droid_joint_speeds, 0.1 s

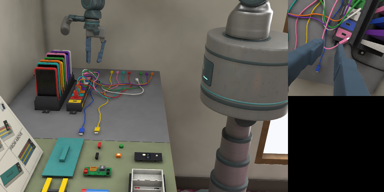R joints 23 60 82 16 40 51, 629 -206 98, 5 17 -98, 100 6 6, 27. Torso joints 325. Base. Camera 444 1160 539, -4 -91 -40, -100 2 4

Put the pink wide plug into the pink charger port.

[0.34, 0.25, -0.09, 1.51, 0.37, -0.45, 0.70, 0.000, 0.000, 0.000, 0.00]
